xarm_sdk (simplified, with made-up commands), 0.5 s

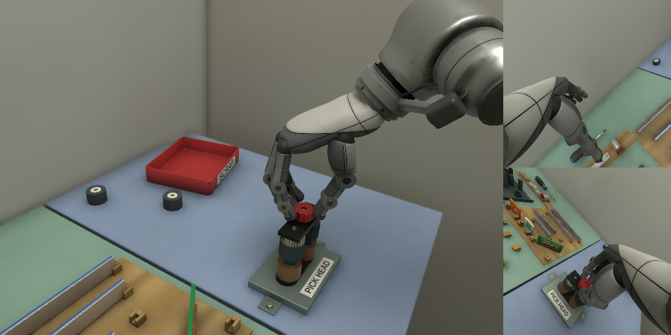R 507 -264 957, 0 0 -100, 85 52 0, 16, tips 16 34 133, 26 67 135, 6 67 135, -11 61 131. L 648 183 1101, 0 0 -100, -100 0 0, 104, tips 9 10 133, 25 -112 135, 6 -113 135, -11 -113 131. Base. Camera 302 77 1220, 58 -67 -48, -74 -67 5
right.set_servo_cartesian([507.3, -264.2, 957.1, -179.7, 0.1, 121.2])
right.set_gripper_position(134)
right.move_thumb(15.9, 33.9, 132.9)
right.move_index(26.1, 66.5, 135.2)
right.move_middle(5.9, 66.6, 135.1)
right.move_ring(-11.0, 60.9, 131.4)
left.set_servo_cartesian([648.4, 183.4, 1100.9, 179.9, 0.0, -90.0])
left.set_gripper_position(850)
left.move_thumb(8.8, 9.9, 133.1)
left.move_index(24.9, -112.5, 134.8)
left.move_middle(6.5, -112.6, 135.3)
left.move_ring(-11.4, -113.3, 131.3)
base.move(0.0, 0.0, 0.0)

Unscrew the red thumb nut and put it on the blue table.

right.set_servo_cartesian([508.4, -265.8, 958.0, -180.2, -0.3, 135.0])
right.set_gripper_position(0)
right.move_thumb(19.9, 68.9, 116.9)
right.move_index(21.3, 40.7, 124.6)
right.move_middle(6.0, 52.5, 129.2)
right.move_ring(-11.0, 60.8, 131.4)
left.set_servo_cartesian([649.0, 183.2, 1100.5, 179.8, 0.1, -90.0])
base.move(0.0, 0.2, 0.0)
